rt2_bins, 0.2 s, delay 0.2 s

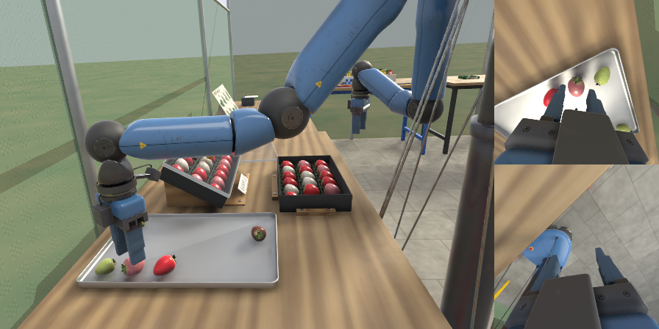R 308 -383 90, 0 0 -100, 1 -100 0, 71. L 461 613 55, 0 0 -100, 99 -13 0, 42. Base. Camera -52 935 421, 54 -77 -34, -83 -55 -5

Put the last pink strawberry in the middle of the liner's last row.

0 128 128 128 128 128 128 64 128 128 121 128 128 128 141 128 128 128
